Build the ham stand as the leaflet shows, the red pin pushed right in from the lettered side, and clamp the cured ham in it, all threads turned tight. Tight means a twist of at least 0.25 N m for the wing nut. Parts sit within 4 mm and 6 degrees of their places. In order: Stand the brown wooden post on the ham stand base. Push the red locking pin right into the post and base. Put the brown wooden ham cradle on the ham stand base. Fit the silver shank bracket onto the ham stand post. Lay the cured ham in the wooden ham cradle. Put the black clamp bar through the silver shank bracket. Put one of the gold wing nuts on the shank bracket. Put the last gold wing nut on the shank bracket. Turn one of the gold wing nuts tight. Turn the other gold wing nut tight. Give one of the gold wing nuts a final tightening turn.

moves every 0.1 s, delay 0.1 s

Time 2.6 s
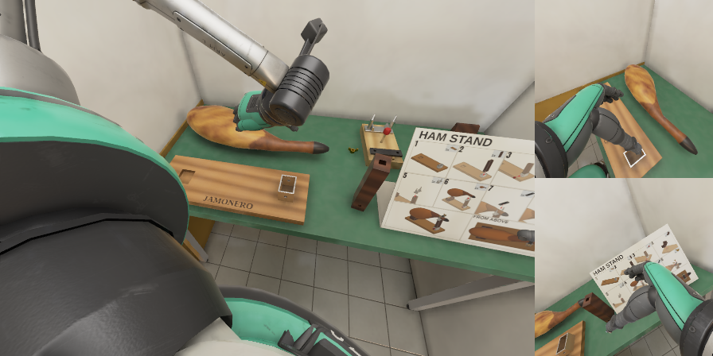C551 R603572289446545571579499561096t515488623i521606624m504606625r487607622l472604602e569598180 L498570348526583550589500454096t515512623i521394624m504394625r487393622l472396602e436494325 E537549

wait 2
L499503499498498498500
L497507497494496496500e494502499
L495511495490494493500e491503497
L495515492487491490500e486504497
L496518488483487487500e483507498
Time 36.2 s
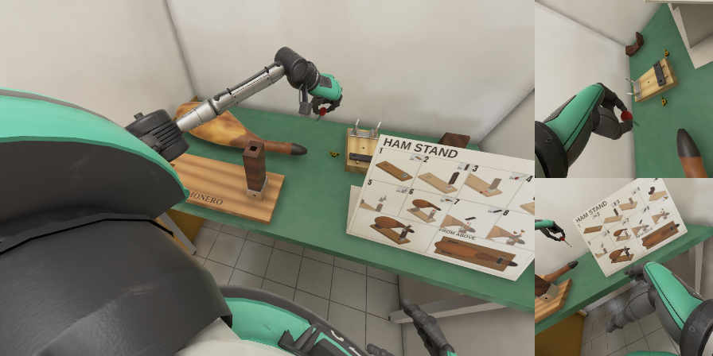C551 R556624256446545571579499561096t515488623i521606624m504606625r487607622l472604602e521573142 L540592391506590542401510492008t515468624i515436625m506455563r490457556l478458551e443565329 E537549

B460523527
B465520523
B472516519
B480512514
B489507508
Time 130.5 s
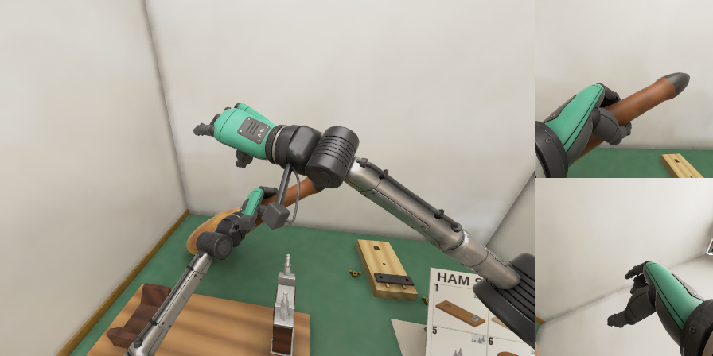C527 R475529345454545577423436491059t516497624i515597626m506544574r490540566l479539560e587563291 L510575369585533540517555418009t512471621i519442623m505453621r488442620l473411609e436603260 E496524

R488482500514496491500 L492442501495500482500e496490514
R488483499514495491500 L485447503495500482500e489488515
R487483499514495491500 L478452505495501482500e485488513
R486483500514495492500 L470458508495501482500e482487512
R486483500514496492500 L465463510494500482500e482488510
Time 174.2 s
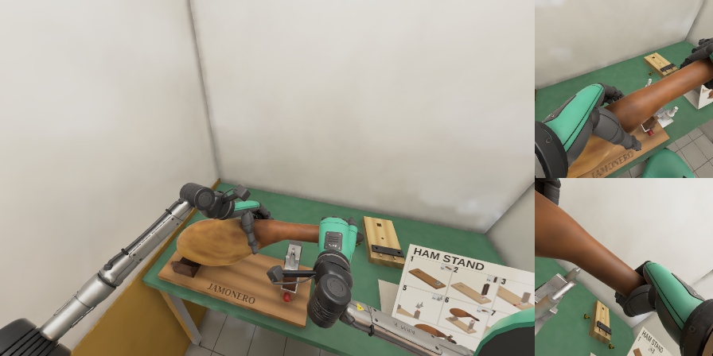C536 R541605335539573556510436577000t523542619i522551625m505543621r489549620l473587610e598593253 L496613341543585471459490409093t515507624i521400625m504399626r487396622l472397603e417586265 E488536

Lr500502500l500503502
Lr500503500
Rt501520491m500500501
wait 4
L500499498
L500498497
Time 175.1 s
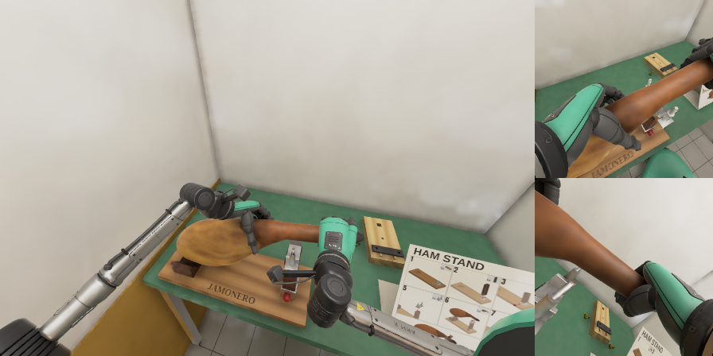C536 R541605335539573556510437577000t524542619i522551624m504543622r489549620l473587610e598593253 L496613341543585471459490409093t515507624i521400625m504399626r488399622l473401605e417586265 E488536

L500499497
L500499498
hold
hold
L495490500
L490480501
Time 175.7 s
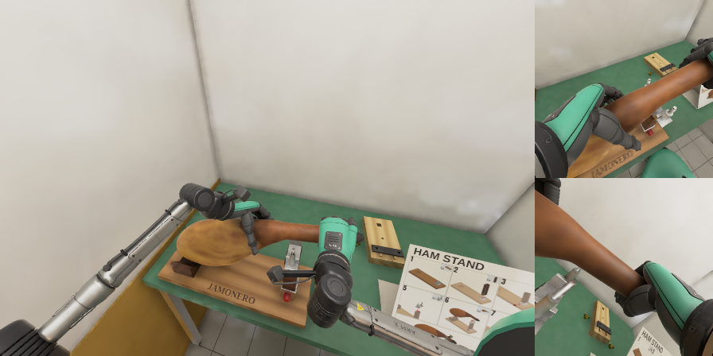C536 R541605335539573556510437577000t524542619i522551624m504543622r489549620l473587610e598593253 L496613340543585471459490409093t515507624i521400625m504399626r488399622l473401605e416586265 E488536

L485471505499499500500
L483468509
L482466511499499501500
R499497499 L481465512499499501500
R500500499497498502500 L476466510501496500500
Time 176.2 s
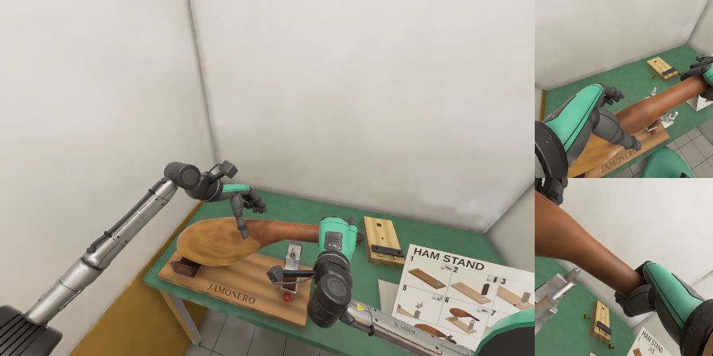C536 R541605335539573556510436577000t524542619i522551624m504543622r489549620l473587610e598593254 L489598344543585470460488409093t515507624i521400625m504399626r488399622l473401605e413579270 E488536

R501502500495497503500 L470470506504493499500
R501505500493496504500t501519492i496479489 L467481499508489499500
R501508500492496505500t497519493i496478489m500498498 L466492493511487499500
R501512500494497505500t500519492i497479489m500499499 L467499490512486498500
R499514499496498505500t497519493i497478489m500498499 L467500491511485498500
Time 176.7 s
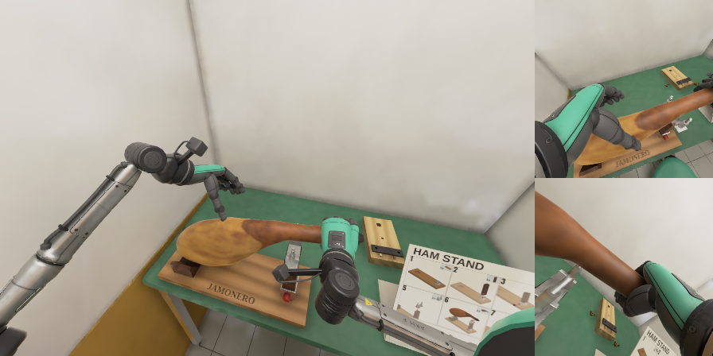C536 R542609336532579552510442581000t523542619i522551625m504542621r489549620l473587610e601590252 L473588346548587489477500403093t515507624i521400625m504399626r488399622l473401605e401580260 E488536

R498514498497498504500 L468500491511485498500
R496514498497499503500t501519492i498478488m500502501 L468500492512486498500
R495514499498499503500t500519492i498477488m500500499 L467501492512486497500
R493514499498499503500t499522489i498480490 L466501492511486497500
R493514500498500502500 L466502492511486498500
